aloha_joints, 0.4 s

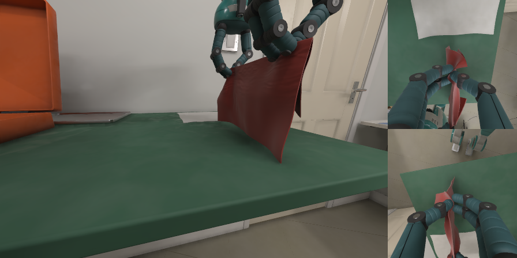R joints 133 56 -74 114 117 -93 -19, 383 -55 1040, 1 -1 -100, -31 95 -1, 0, tips 0 -7 143, 12 7 144, -12 7 145. L joints 133 36 -83 67 -69 96 -11, 549 0 1040, 0 0 -100, 31 -95 0, 0, tips 0 4 142, 12 -7 145, -12 -8 144. Torso joints 403. Base. Head 12 14. Camera 190 19 980, 95 19 -25, 20 -98 0
[2.324, 0.632, -1.444, 1.178, -1.206, 1.679, -0.196, 0.00, 0.000, 0.004, 0.142, 0.012, -0.007, 0.145, -0.012, -0.008, 0.144, 2.319, 0.977, -1.298, 1.994, 2.037, -1.619, -0.332, 0.00, 0.000, -0.007, 0.143, 0.012, 0.007, 0.144, -0.012, 0.007, 0.145, 0.403, 0.000, 0.000, 0.000, 0.202, 0.248]

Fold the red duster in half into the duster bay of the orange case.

[2.334, 0.649, -1.436, 1.177, -1.201, 1.699, -0.224, 0.00, 0.000, -0.013, 0.131, 0.012, 0.010, 0.137, -0.012, 0.004, 0.138, 2.342, 0.943, -1.290, 1.957, 2.055, -1.634, -0.306, 0.00, 0.000, 0.013, 0.131, 0.012, -0.005, 0.138, -0.012, -0.011, 0.137, 0.403, 0.000, 0.000, 0.000, 0.202, 0.248]
